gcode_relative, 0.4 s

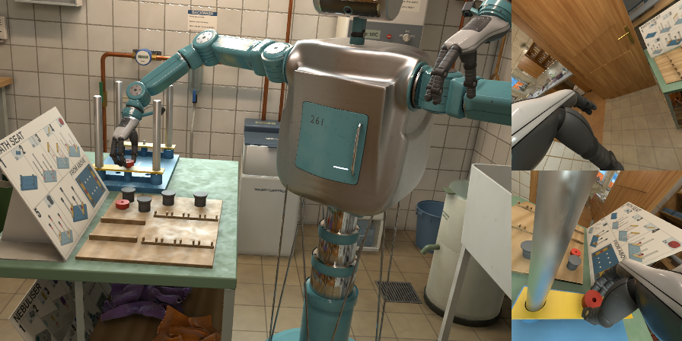R 326 -599 88, -3 16 -99, 98 19 0, 30, tips 15 24 124, 21 69 125, 4 69 125. L 355 360 474, 1 0 -100, -97 26 -1, 96, tips 15 12 123, 21 -106 124, 4 -106 125. Base. Camera 1266 641 610, -75 -58 -33, -63 77 8

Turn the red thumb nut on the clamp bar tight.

T1 G91 G1 X-1.2 Y0.1 Z-0.6 A-10.3 B-2.6 C36.1 S34.3
T1 M100 (thumb) -0.9 -16.0 3.4
T1 M100 (index) 0.2 9.4 2.4
T1 M100 (middle) -0.3 6.6 1.3
